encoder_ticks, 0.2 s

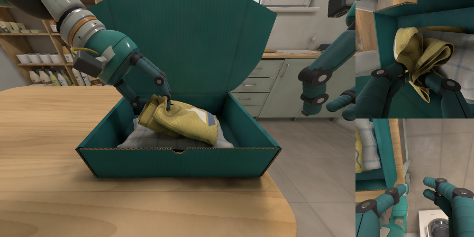R joints 94 79 -79 133 -85 80 -15, 345 -217 138, 1 -1 -100, -1 -100 1, 28, tips 0 -23 145, 12 22 147, -12 22 147. L joints 84 63 -81 112 -72 38 144, 423 33 102, 0 -68 -74, 0 74 -68, 0, tips 0 7 146, 12 -6 148, -12 -6 148. Torso joints 470. Base. Head 0 34. Camera 196 0 218, 82 0 -57, 0 -100 0
3120,2947,1152,3563,1079,2959,1874,28,0,-23,145,12,22,147,-12,22,147,3002,2769,1129,3328,1234,2480,3681,0,0,7,146,12,-6,148,-12,-6,148,470,0,0,2048,2047,2440

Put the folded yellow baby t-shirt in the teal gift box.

3120,2947,1152,3563,1079,2959,1874,28,0,-23,145,12,22,146,-12,22,147,2960,2777,1136,3320,1247,2462,3630,0,0,-6,140,12,6,142,-12,7,142,470,0,0,2048,2048,2440
